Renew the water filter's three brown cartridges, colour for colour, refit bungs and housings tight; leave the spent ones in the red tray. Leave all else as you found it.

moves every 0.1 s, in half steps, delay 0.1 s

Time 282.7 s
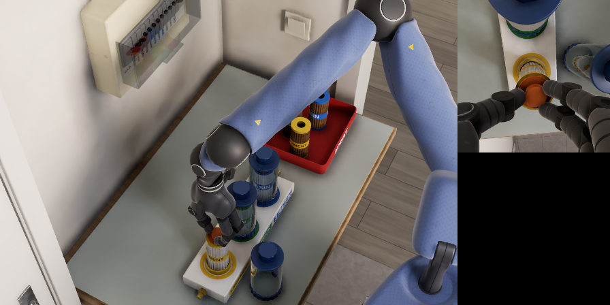C550 R482850483504600497580495440019t500478676i515521678m485518677e571732538

R500494498t500492500i500508500m500510500
R500476496500496500500t500487500i500513500m500517500
R506458494500490500500i500510500m500514500
R534454483502478500500m500508500
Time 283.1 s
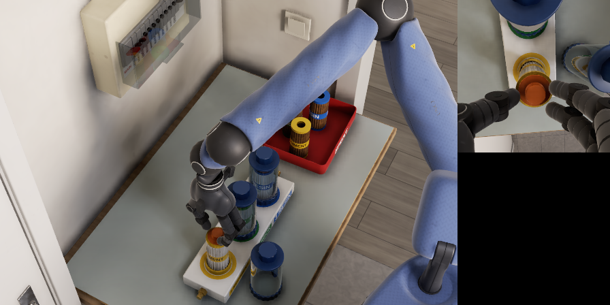C550 R483847483504600497581495441039t500469676i515531678m485530677e572731538

R563464473502470500500
R587478464500466500500e558474507
R599490460500464500500e560480511
R599500460500464500500e556486513
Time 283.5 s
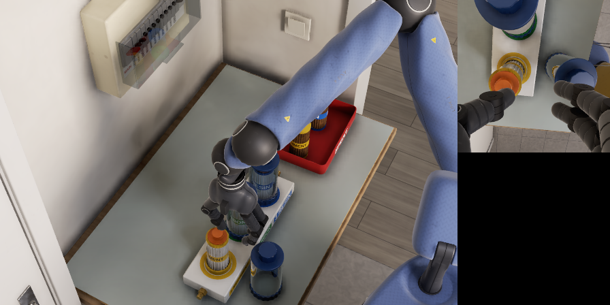C550 R497840477504600499591496460047t500465676i515534678m485535677e581724537

R589508464500464498500e546492513
R559518475500464498500
R528524485498466498500
R508518492498478498500
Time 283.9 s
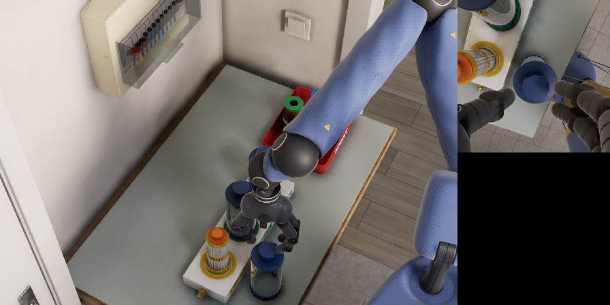C550 R513843472503600500599497485047t500465676i515534678m485535677e591722538

R502508496
hold
hold
R498518496
